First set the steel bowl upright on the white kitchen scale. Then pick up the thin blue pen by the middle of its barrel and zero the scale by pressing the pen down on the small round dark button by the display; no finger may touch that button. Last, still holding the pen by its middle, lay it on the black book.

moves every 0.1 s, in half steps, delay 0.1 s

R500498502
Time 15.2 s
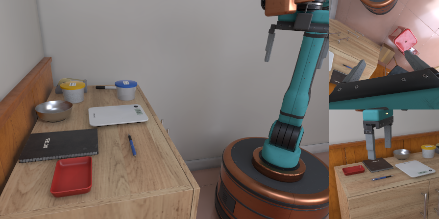C523 R583528401500600500588500452110

R489500504
R471506510500498502494
R441514519501498504500
R411522525501496506496
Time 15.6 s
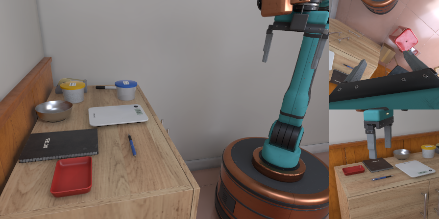C523 R580529402500600500588501453104

R388528532501496506500
R378530534503496505495
R375532536504496507500
R373532537504496507496
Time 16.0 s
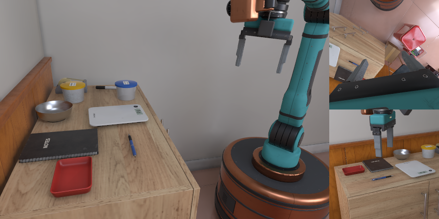C523 R561534406497600501589503455095

R373532537504496507500
R372532535504496507496
R372532535504496507500
R374532534502496508496
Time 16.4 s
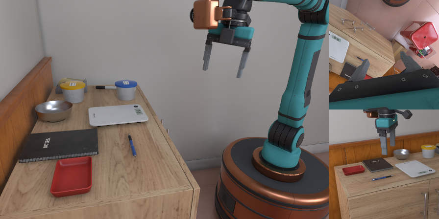C523 R538540412493600503590507457087

R374532534502496508500
R374530534502494510496
R374532534504494509500
R372530535504496509496
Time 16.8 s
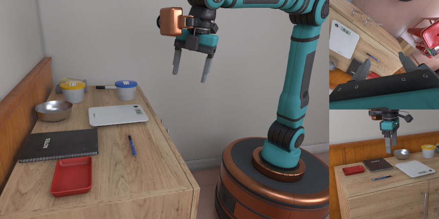C523 R516546418489599504591511460079

R374532534504496507500
R372530535504496507495
R374532534504496507500
R374530534502496508496
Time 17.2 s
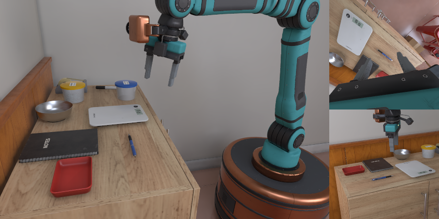C523 R493551424485599505591516462070

R374532534502496508500
R374530534502494508496
R374532533504494507500
R376530532504496507496
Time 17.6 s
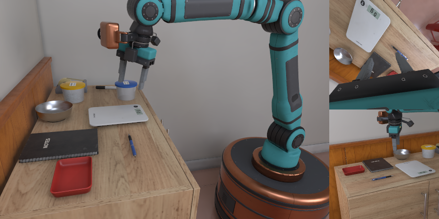C523 R471558430482598506592519465062

R374532534504496509500
R374530534504496509496
R374530534504496507500
R376530534502496508496
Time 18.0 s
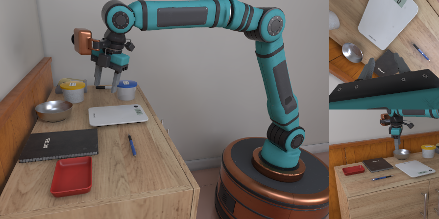C523 R448563436477597508592524468054

R376536534502496508500
R380542533502496508496
R394550528504496507500
R413558524504496507500
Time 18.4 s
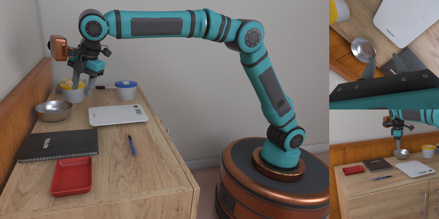C523 R426570441474596508592527471046

R444552516
R470538510501496504500
R489520506501498504500
R497508505
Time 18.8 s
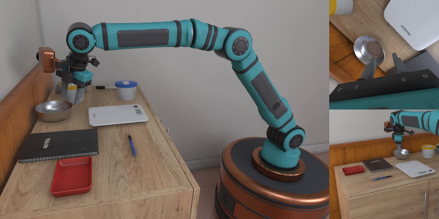C523 R416580444471595509591530473046

R500502502
hold
hold
hold
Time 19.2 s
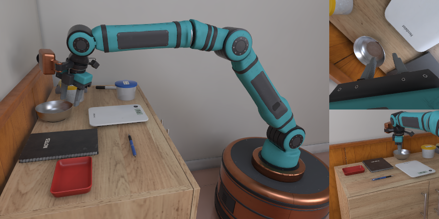C523 R415581444470595509591531473046

hold
hold
hold
R506494501
R506492501
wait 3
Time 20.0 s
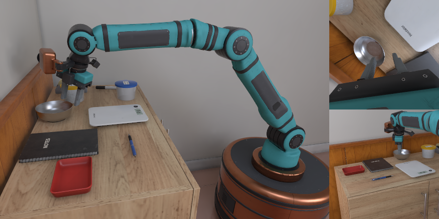C523 R416580444470595509591531473046

R496512503
R493528504
R487546505
R485550505
R487544505
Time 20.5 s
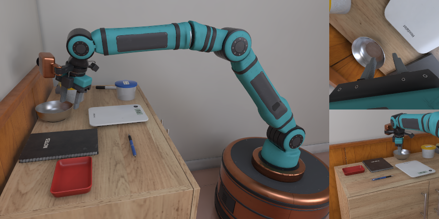C523 R414585445470595509591531473046

R491534504
R496520503
hold
hold
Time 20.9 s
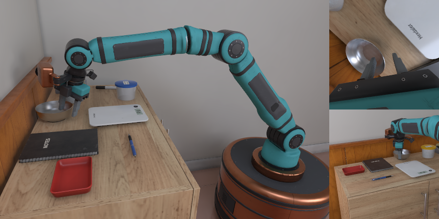C523 R412592445470595509591531473046

R502496502500500500460
R502496500500500500460
R502496500500500500464
R502496500
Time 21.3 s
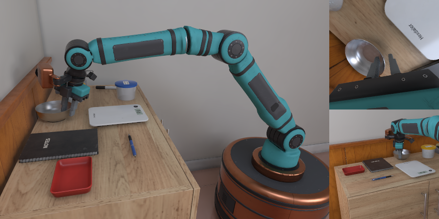C523 R412592446470595509591531473014

hold
hold
R502492502
R502476502
R507454503
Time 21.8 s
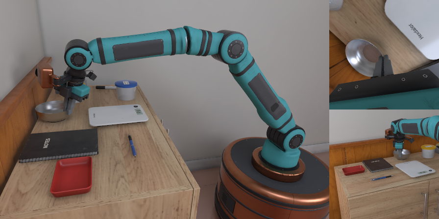C523 R412592446471595509591531473004

R532432506
R563424509
R599438514
R620460518
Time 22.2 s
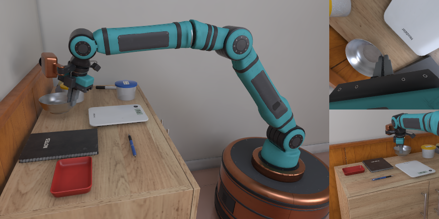C523 R418582446470595509591531473004

R631486522
R635496521
R637498520
R635498519
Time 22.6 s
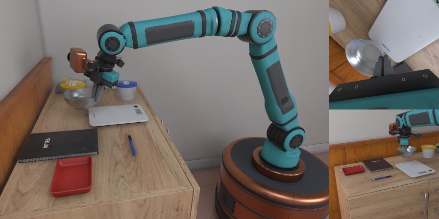C523 R440579450470595509591531473004

R626500518
R610504516
R578510512
R544512507
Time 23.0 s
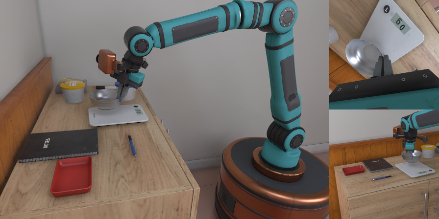C523 R461580453470595509591531473004

R517510505
R507504503
hold
hold
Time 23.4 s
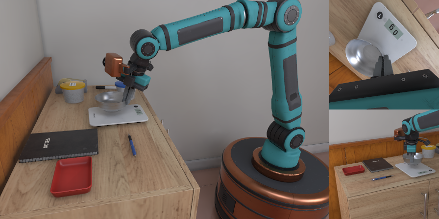C523 R465582454471595509591531473004

hold
R502496500
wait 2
R502510502500500502500
R500522502
R500530502
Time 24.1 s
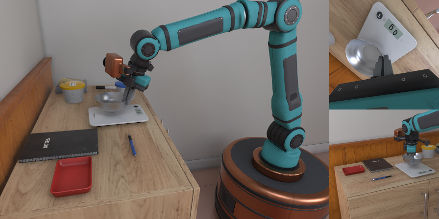C523 R465584454470595509591531473004

R500526502500500502533
hold
R504504501
hold
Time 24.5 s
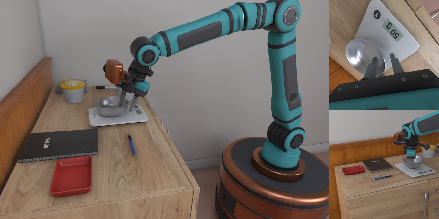C523 R465588454469595509591532473037

R504494499
R508478498500498498500
R515458493499494496500
R524442477500484490500
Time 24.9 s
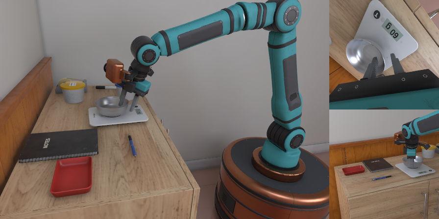C523 R465587454470595509591531474037

R531442453499472484503
R534458417500464480500
R532478389500462480500
R530498369500462480500
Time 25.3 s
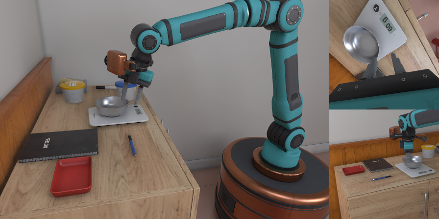C523 R470578444478597505597523489040

R527510364499464478500
R527522364499466478500
R525530368498466480503
R521538395498468480500
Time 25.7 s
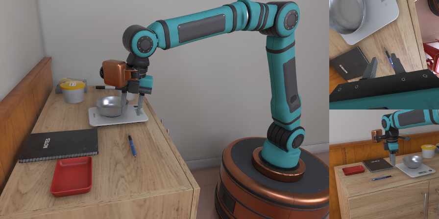C523 R475580420490599502599510511040

R515540427498470482500
R509536465499478486500
R507528484
R505516497
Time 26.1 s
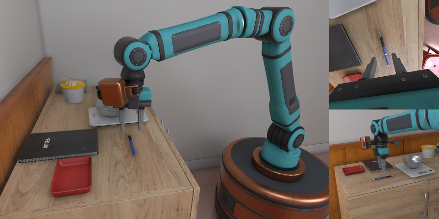C523 R477587408499600500596501527043

R504508499500498498500
hold
hold
hold
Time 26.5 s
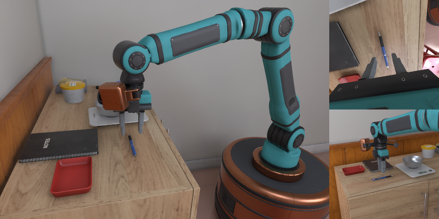C523 R477589408501600500596499529043

hold
R502514502
R502530502
R502544502
R502544502
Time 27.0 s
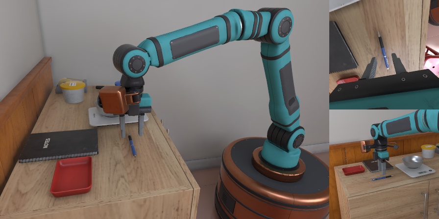C523 R477593408501600500596499529043

R502540502
R502532502
hold
R502506502
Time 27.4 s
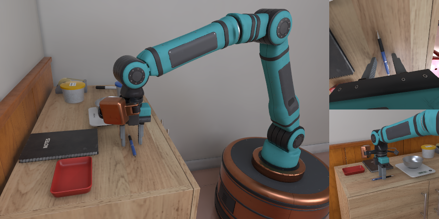C523 R477600408501600500596499529043

hold
R502498502500500502460
R502496502500500502460
R502496500500500500460
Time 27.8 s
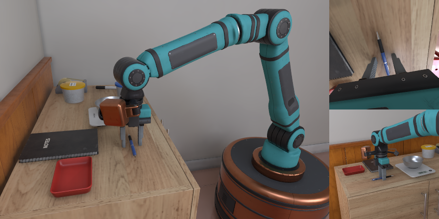C523 R477600408500600500596500529030

hold
hold
hold
R504492501
R502476502498500500500
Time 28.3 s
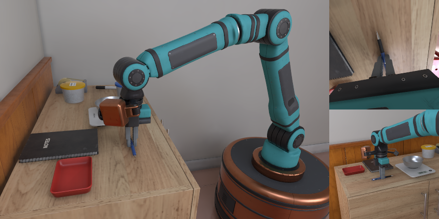C523 R477600408501600500596499529009

R502454502494502501500
R501420504484504499500
R502394512473508498500
R499386533464512495500
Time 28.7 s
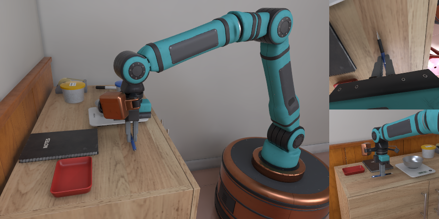C523 R477594408500600497596500528009

R498396558460514494500
R495420585460512494500
R493440604460512496500
R492456616462512496500
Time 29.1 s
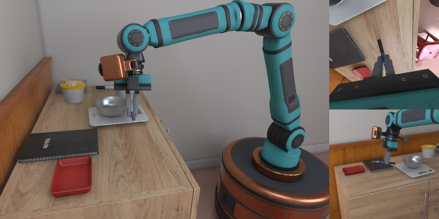C523 R476576417502597474598503520009

R491464622464512495500
R489468625466510495500
R489470625466510495500
R489472625466510495500
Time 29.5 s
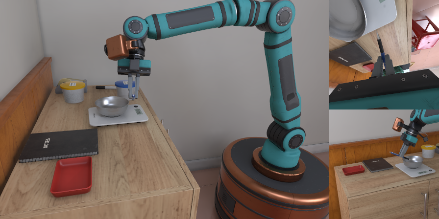C523 R474570437503588453599504512009

R491478622466512495500
R491496614464512495500
R492516598462512496500
R494544569462512496500
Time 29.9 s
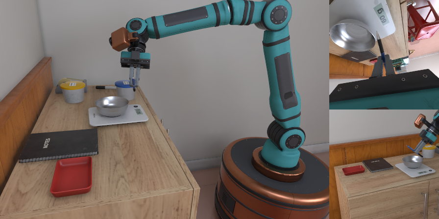C523 R472566459501576435600502505009

R498556539469510496500
R499552516479508498500
R501538506489504498500
R502520502
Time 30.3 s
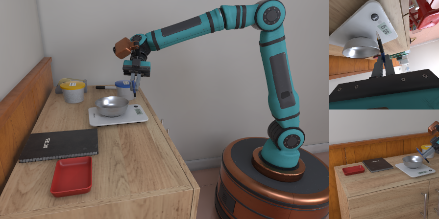C523 R471575468498562421600500498009

hold
hold
hold
hold
R504508499
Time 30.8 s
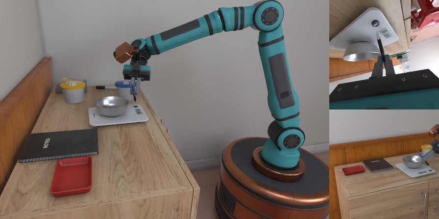C523 R471578468498561420600500497009

R504518499
R504522501
R502518502
R502512502
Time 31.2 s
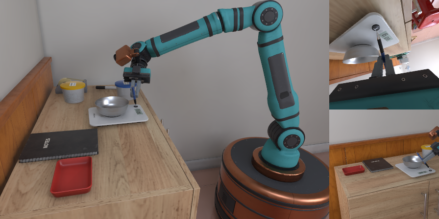C523 R471581468498560420600500498009

R502512500
hold
hold
R502504502498500500500
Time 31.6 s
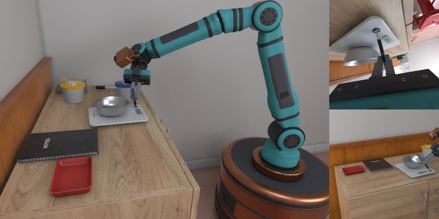C523 R471582468498561421600500498009

hold
hold
R502484502502498500500
R502462500504496501500
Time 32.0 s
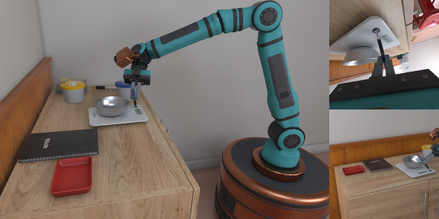C523 R471582468498560420600500498009

R500430498511488506500
R498410492517478511500
R492412479524470515500
R481428467526468515500
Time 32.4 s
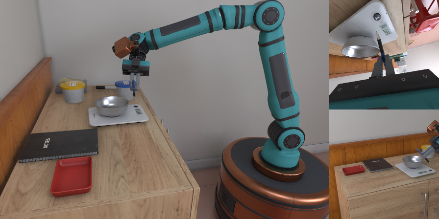C523 R471571468502566425600504506009

R469454447526468515500
R457476433526468515500
R447500415526468515500
R440514406526468515500
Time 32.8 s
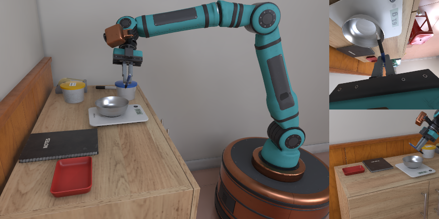C523 R465564458509578438596510527009

R436522401526468515500
R434524399526468517500
R434524399526468517500
R434524397526468517500
